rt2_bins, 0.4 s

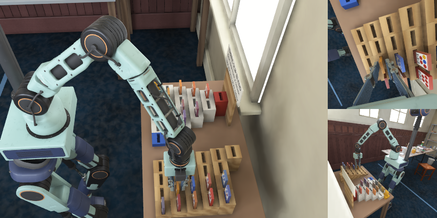R 470 -203 78, 0 0 -100, 100 0 0, 24. Base. Camera 383 -730 1153, 4 63 -78, 100 -7 0

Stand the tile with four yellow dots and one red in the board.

0 128 128 128 128 128 128 255 128 128 128
